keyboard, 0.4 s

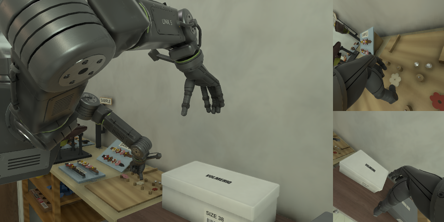R 79 76 613, 0 100 0, 73 0 68, 81, tips 13 -10 103, 18 89 104, 3 90 105, -11 90 102, -24 88 86. L -111 461 1120, -1 100 0, 26 0 -97, 29, tips 13 -11 90, 13 -68 91, 5 -37 62, -8 -34 55, -18 -33 50. Base. Camera 494, 0 13 99, 100 -2 0

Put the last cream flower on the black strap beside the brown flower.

L> a1 f5
